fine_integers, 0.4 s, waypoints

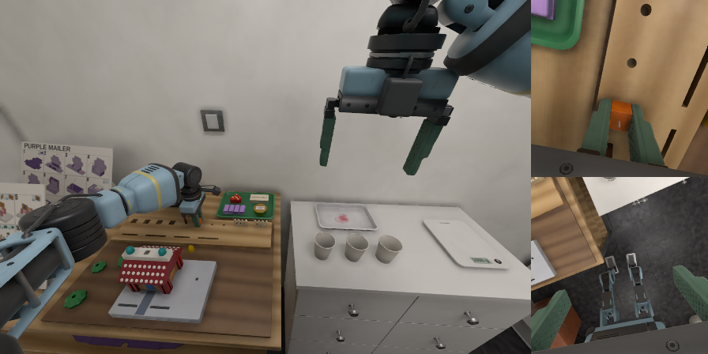R 426 -73 441, 0 0 -100, 0 -100 0, 110. L 608 377 37, 0 0 -100, -99 -16 0, 19. Base. Camera 141 19 580, 82 18 -54, 21 -98 0
42586,-7265,44132,-31405,31,-13,11000,60840,37717,3739,-23861,20394,2,1888,0,0,0

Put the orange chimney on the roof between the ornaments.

42582,-7260,44131,-31406,30,-13,11000,59255,37739,10873,-23864,20384,-2,1159,-11,7,-1
